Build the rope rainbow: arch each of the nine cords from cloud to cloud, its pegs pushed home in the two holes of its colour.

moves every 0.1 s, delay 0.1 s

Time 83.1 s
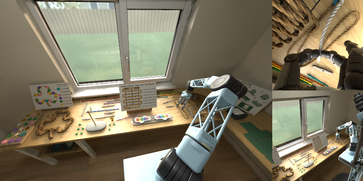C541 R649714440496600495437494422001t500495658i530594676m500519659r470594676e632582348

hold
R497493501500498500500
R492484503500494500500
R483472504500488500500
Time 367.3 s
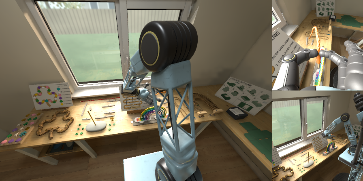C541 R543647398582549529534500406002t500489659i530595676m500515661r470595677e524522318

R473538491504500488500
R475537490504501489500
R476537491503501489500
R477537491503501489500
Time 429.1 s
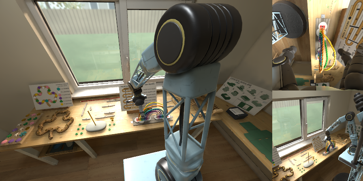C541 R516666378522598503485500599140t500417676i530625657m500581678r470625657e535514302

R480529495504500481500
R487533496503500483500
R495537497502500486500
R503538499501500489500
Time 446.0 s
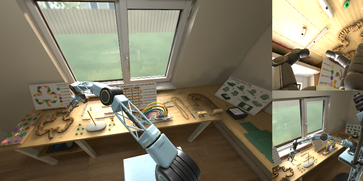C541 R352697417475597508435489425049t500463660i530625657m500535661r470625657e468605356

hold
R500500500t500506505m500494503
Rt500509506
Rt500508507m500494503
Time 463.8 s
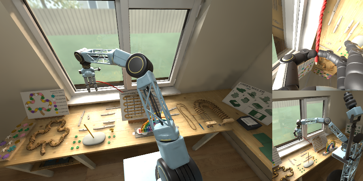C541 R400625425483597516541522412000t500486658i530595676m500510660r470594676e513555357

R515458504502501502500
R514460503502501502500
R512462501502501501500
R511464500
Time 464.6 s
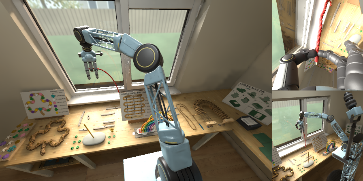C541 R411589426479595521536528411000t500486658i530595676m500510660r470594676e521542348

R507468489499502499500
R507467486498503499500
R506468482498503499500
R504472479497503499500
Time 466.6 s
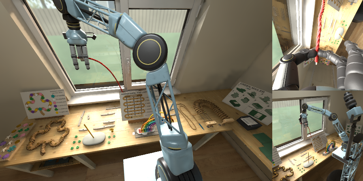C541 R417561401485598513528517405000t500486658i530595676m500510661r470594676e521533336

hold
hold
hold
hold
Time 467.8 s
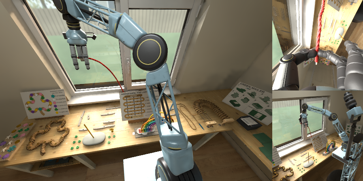C541 R417561401485598513528517405000t500486657i530595676m500510661r470594676e521533335

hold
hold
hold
R497500500500499501500
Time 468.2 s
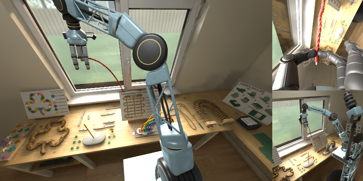C541 R417561401485598513528517405000t500486657i530595676m500510661r470594676e521533335

R492500501
R486500502500500503500
R480501502500500504500
R476501502500499505500
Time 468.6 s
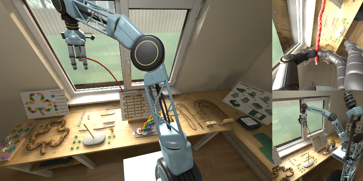C541 R413561401481597513528518406000t500486657i530595676m500510661r470594676e519534336

R472502502499499505500
R470502501499499506500
R471502499499499507500
R472501497499499507500
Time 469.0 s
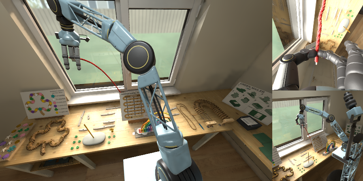C541 R401562402474596511528519406000t500486658i530595676m500510661r470594676e512539339

R472502496499499506500
R470503496499499506500
R471502495499500506500
R475501496499500506500
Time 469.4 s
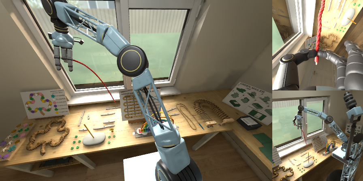C541 R388563400466594509527519406000t500486658i530595676m500510661r470594676e505543341

R478501497499499505500
R485502498499499504500
R490501499499500503500
R496499499
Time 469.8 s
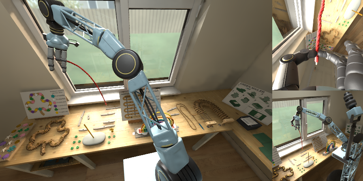C541 R379563399460591507526519405000t500486658i530595676m500510661r470594676e500547341

hold
hold
hold
hold
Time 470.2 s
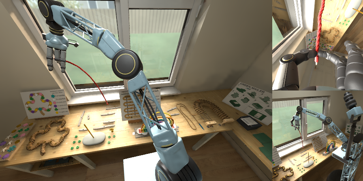C541 R379563398459591507526519405000t500486658i530595676m500510661r470594676e499547341

hold
hold
hold
hold
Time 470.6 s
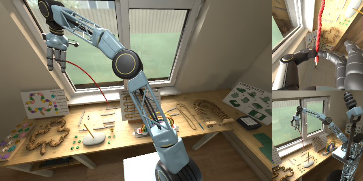C541 R379563398459591507526519405000t500486658i530595676m500510661r470594676e499547341

hold
hold
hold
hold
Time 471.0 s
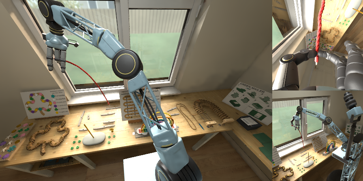C541 R379563398459591507526519405000t500486658i530595676m500510661r470594676e499547341

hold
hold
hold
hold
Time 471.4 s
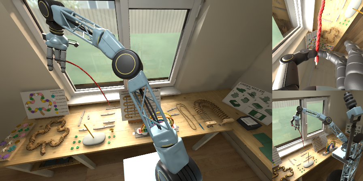C541 R379563398459591507526519405000t500486658i530595676m500510661r470594676e499547341

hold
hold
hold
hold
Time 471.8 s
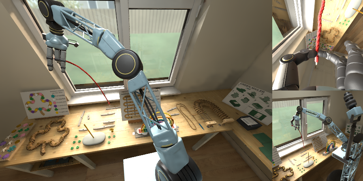C541 R379563398459591507526519405000t500486658i530595676m500510661r470594676e499547341

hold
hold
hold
B498500500
B488500500
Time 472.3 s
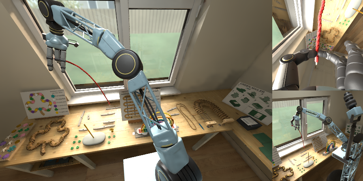C541 R379563398459591507526519405000t500486658i530595676m500510661r470594676e499547341

B472500500
B458500500
B449500500
R501500500501500500500 B446500500
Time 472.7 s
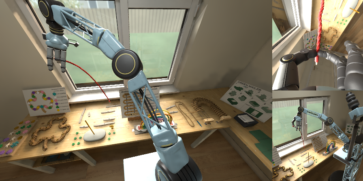C541 R379563398459591506526518405000t500486658i530595676m500510661r470594676e499547341

B449500500
B457500500
B470500500
B486500500
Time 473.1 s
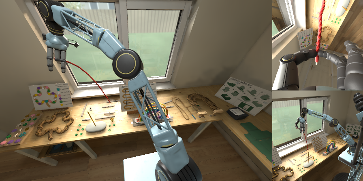C541 R379563398459591507526519405000t500486658i530595676m500510661r470594676e500547342

hold
hold
hold
R500498498
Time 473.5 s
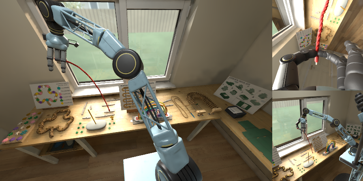C541 R379563399459591507526519405000t500486658i530595676m500510661r470594676e500547341

hold
hold
hold
hold
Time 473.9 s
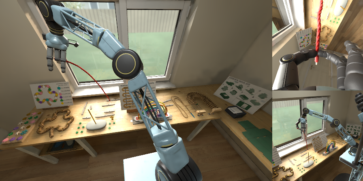C541 R379563399459591507526519405000t500486658i530595676m500510661r470594676e499547341

hold
hold
hold
hold
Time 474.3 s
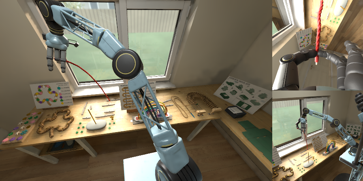C541 R379563399459591507526519405000t500486658i530595676m500510661r470594676e499547341

hold
hold
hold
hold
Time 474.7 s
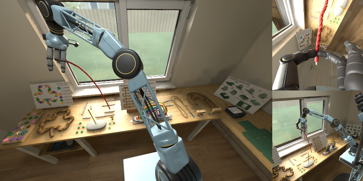C541 R379563399459591507526519405000t500486658i530595676m500510661r470594676e499547341

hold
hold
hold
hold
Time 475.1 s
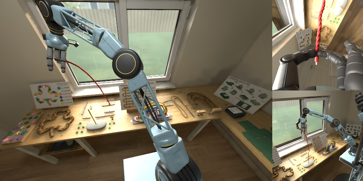C541 R379563399459591507526519405000t500486658i530595676m500510661r470594676e499547341

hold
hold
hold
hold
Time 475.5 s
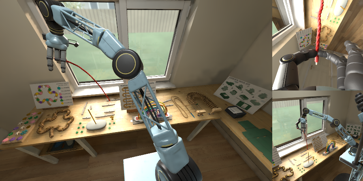C541 R379563399459591507526519405000t500486658i530595676m500510661r470594676e499547341

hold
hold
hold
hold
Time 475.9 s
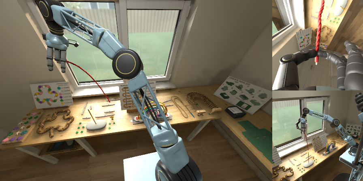C541 R379563399459591507526519405000t500486658i530595676m500510661r470594676e499547341

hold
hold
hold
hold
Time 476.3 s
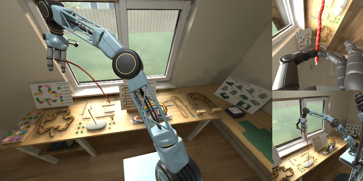C541 R379563399459591507526519405000t500486657i530595676m500510661r470594676e499547341

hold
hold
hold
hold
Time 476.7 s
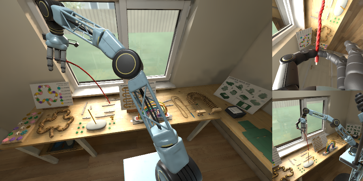C541 R379563399459591507526519405000t500486657i530595676m500510661r470594676e499547341

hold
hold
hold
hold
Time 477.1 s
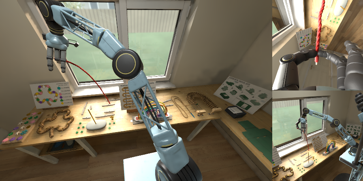C541 R379563399459591507526519405000t500486657i530595676m500510661r470594676e499547341

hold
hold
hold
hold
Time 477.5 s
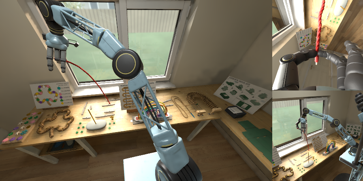C541 R379563399459591507526519405000t500486657i530595676m500510661r470594676e499547341

R502498499
R504496498500501499500
R508493495500503498500
R511491493500504497500
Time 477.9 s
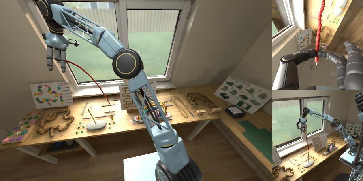C541 R380562398460591507525519405000t500486657i530595676m500510661r470594676e500546341

R515489493500504497500
R517488493500504496500
R521487493500505495500
R523488494500505494500
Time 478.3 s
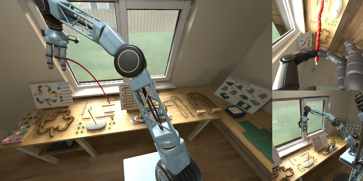C541 R386558395465593510520518404000t500486657i530595676m500510661r470594676e503542338

R528489497499504493500
R531491501499503493500
R535493504500502492500
R539493506500501491500
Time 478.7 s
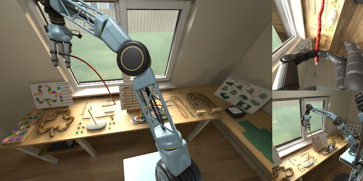C541 R399553395474596512516516403000t500486657i530595676m500510661r470594676e507538335

R541496509499501490500
R542498511499501490500
R543498511500501490500
R544497511500501491500
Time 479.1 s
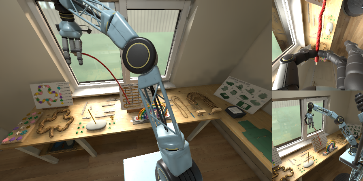C541 R416552399487598512517514402000t500486657i530595676m500510661r470594676e512535334

R543499511500501491500
R544500511499501491500
R544501510499501491500e516496501
R543501510500501491500e518495500
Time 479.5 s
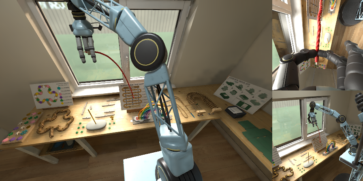C541 R435551403499599511517511402000t500487657i530595676m500510661r470594676e520532333

R544503510500501491500
R543505509499501491500
R543507509499501491500
R543509509500501491500
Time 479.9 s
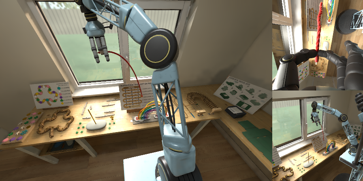C541 R456554408512599511517509402000t500487657i530595676m500510661r470594676e530528331

R543510508500500492500
R542511508500500492500
R541514509499500492500
R540515509499500492500
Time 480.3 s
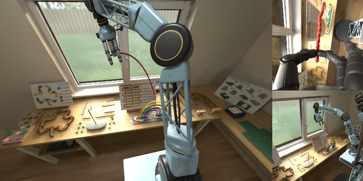C541 R472558412522597511518507402000t500487657i530595676m500510661r470594676e536525328

R538515508500499493500
R535514507500499494500
R530512505500499494500
R525511505500500495500
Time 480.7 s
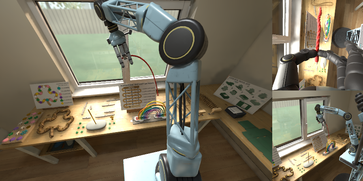C541 R488564415531595511520505402000t500487657i530595676m500510661r470594676e543522325

R518508504500500496500
R513505503
R508503502500500498500
R506502501
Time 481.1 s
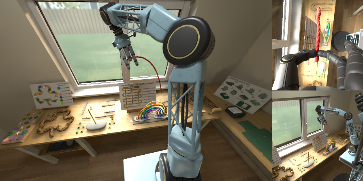C541 R495568417535593511520504402000t500487657i530595676m500510661r470594676e546521323

hold
hold
hold
hold
